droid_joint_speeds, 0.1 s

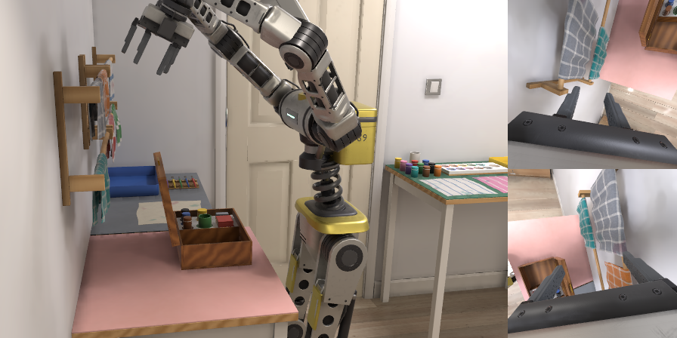R joints 132 1 -90 47 109 -92 -42, 521 26 622, 44 21 -88, 90 0 45, 107. L joints 147 33 -118 64 124 -89 116, 522 230 623, 44 -14 -89, -90 0 -45, 46. Torso joints 486. Base. Camera 572 1535 716, -22 -94 -25, -98 22 2

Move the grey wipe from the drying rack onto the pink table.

[-0.14, -0.03, -0.01, -0.18, -0.15, 0.19, -0.17, 0.18, -0.15, -0.15, 0.00, -0.15, -0.15, 0.18, 0.02, 0.59, 0.000, 0.000, 0.000, 0.00]
